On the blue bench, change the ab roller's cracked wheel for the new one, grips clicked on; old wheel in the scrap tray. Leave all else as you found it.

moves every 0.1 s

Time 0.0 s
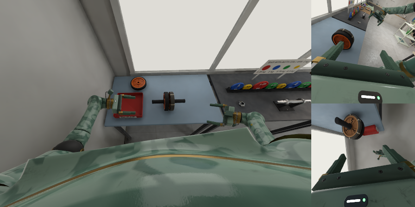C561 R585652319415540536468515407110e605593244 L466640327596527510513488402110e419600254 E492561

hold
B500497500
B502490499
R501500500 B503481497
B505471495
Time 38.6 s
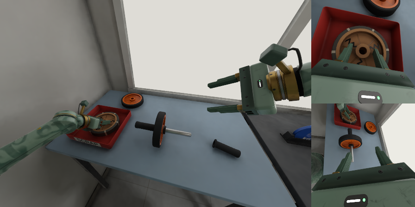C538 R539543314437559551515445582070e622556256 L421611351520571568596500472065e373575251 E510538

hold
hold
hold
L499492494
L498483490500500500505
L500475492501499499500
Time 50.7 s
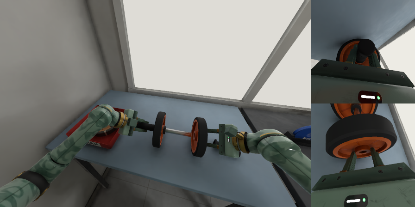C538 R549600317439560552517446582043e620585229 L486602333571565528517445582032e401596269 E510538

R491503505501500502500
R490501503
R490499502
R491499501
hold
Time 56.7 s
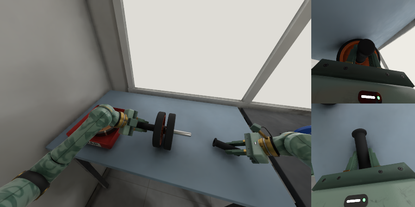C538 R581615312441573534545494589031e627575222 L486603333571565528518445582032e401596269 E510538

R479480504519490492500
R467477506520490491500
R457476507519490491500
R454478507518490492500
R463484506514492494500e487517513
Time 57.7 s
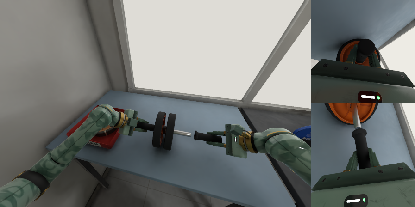C538 R557601316445566551519450585031e622583227 L486603333571565528518445582032e401596269 E510538

R495500500
R491500501500500499500
R489500501
R490499502
R490499502
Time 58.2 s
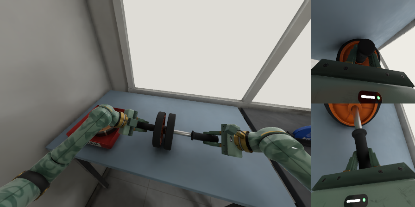C538 R553601317445566551518450585031e620585229 L486603333571565528518445582032e401596269 E510538

R491500501
R495499500
hold
hold
hold
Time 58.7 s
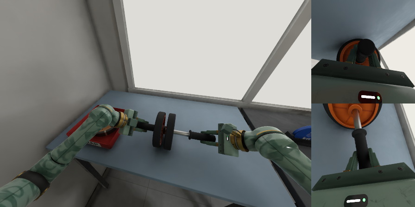C538 R551601317445566551518450585031e619585231 L486603333571565528518445582032e401596269 E510538

R492500501
R483500503
R472499506
R465499508
R465499507 L501499499
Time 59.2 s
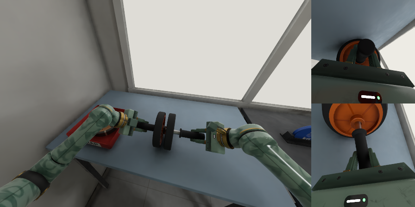C538 R538602320445566551518450585031e612589238 L486603333571565528518445582032e401596269 E510538

R472500506e479512518
R482500503 L504499499
R489499502 L506499498e507504500
R491499500 L509499497
R489500500 L511499495
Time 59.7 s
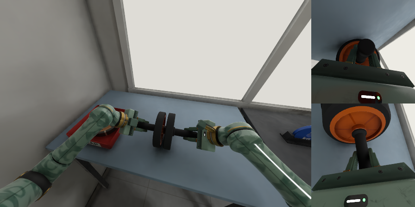C538 R533602321446567551518450584031e606593243 L486603333570565528518445582032e403597269 E510538

R488500500
L511499496
hold
R489500500
hold
R492500499 L508500496
R495500499 L506500497
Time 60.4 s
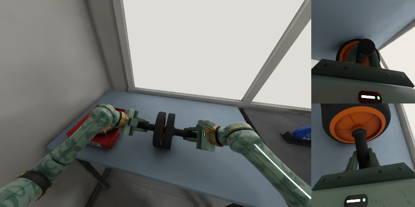C538 R532602321447567552518449584031e606592243 L487603333570565528518445582032e402597269 E510538

R497500498 L503500498
R500499498 L500500499
L499499499
R500499499
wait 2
R501499499500499501539 L499499500500501499538
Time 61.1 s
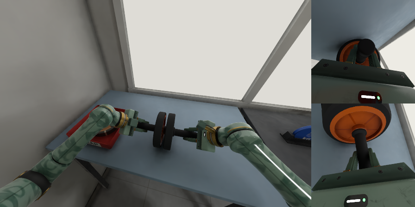C538 R532602321446567551518450584031e607592243 L487603333570565528518446582032e402596269 E510538

hold
L500499499500500499500
R500500499500500501500
R503496496 L496496498
R508489491 L488489495
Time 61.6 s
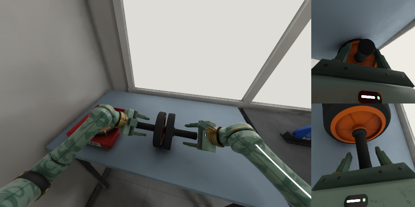C538 R533601320445566551518450585070e608592242 L486602333571565528517446582070e401596269 E510538

R515480485 L479481492
R521471480 L473473490
R526461480 L468462493e471474500
R530450485 L466451498e471467506
R528450489 L469451501e475465508
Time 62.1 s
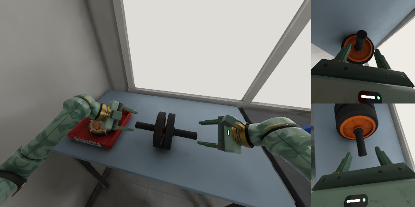C538 R545584312445566551519450584070e621579238 L471585330571564528517445582070e388585268 E510538

R522461493 L476462502e482472506
R513476496 L486476502
R505490498 L494490501
hold
R500499500
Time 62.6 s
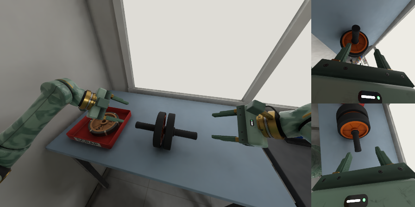C538 R551573310445566551518450585070e626570237 L464574330571564528517445582070e382576269 E510538

hold
hold
hold
hold
hold
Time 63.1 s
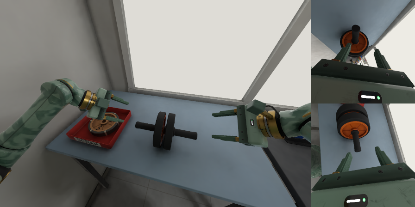C538 R552572310445566551518450585070e626570237 L464574330571564528517445582070e382576270 E510538

hold
hold
hold
hold
hold
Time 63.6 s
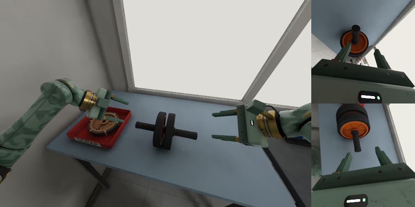C538 R551572310445566551518450585070e626570237 L464574330571564528517445582070e382576270 E510538

done
